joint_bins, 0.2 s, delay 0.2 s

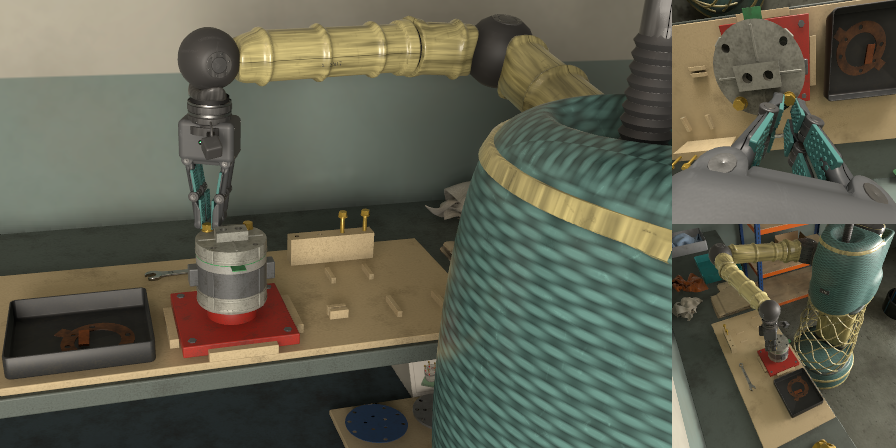R joints 103 31 87 105 101 90 -56, 695 -7 179, 1 1 -100, 77 64 2, 12. Torso joints 552. Base. Camera -247 658 642, 66 -65 -38, -69 -72 3

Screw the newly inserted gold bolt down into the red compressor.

124 126 133 125 125 130 53 62 128 128 128 128
